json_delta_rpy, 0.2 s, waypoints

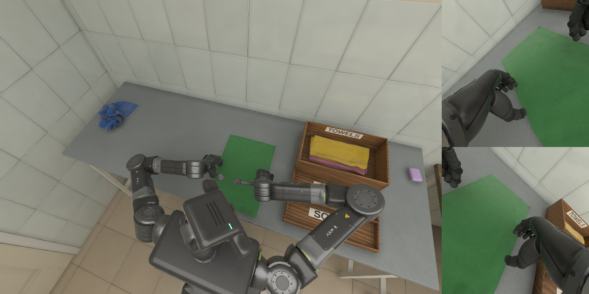R 378 -76 74, -1 4 -100, 100 9 -1, 57, tips 15 11 124, 21 83 125, 4 83 125, -12 84 122, -27 85 109. L 377 133 74, -1 -4 -100, -100 9 0, 57, tips 15 -11 125, 21 -83 125, 4 -83 125, -13 -84 122, -28 -86 109. Base. Camera -18 -115 1010, 48 25 -84, 35 -93 -7

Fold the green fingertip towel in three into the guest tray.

{"right": {"position": {"x": -0.9, "y": 1.0, "z": -26.1}, "rotation": {"roll": 0.1, "pitch": -1.0, "yaw": 0.0}, "grip": 0.64, "thumb": {"thumb_x": 0.0, "thumb_y": -2.6, "thumb_z": 0.0}, "index": {"index_x": 0.0, "index_y": 1.4, "index_z": 0.0}, "middle": {"middle_x": 0.0, "middle_y": 2.4, "middle_z": 0.0}, "ring": {"ring_x": 0.0, "ring_y": 1.5, "ring_z": 0.0}, "little": {"little_x": -0.2, "little_y": 0.9, "little_z": 0.0}}, "left": {"position": {"x": -0.9, "y": -0.7, "z": -26.9}, "rotation": {"roll": 0.1, "pitch": -0.9, "yaw": 0.0}, "grip": 0.64, "thumb": {"thumb_x": 0.0, "thumb_y": 2.0, "thumb_z": 0.0}, "index": {"index_x": 0.0, "index_y": -1.5, "index_z": 0.0}, "middle": {"middle_x": 0.0, "middle_y": -1.5, "middle_z": 0.0}, "ring": {"ring_x": 0.0, "ring_y": -1.5, "ring_z": 0.0}, "little": {"little_x": 0.0, "little_y": -1.5, "little_z": 0.0}}, "base": {"forward": 0.0, "left": -0.2, "turn_left": 0.0}}
